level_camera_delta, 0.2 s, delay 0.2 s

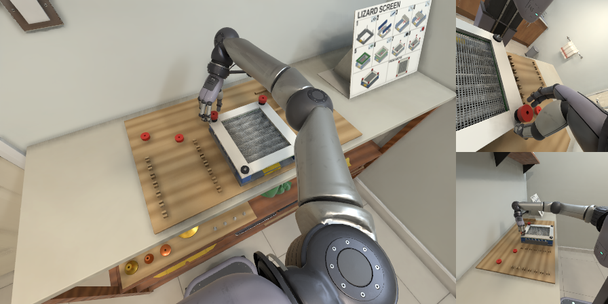R -47 442 448, 0 100 -1, -56 -1 -83, 44, tips 12 11 105, 20 67 105, 5 67 106, -8 34 55. Base. Head -27 56. Camera 1420, 0 83 56, 100 0 0

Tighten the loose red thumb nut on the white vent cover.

R498500490501500500501t500500500i500500500m500500500r500500499 B500500500
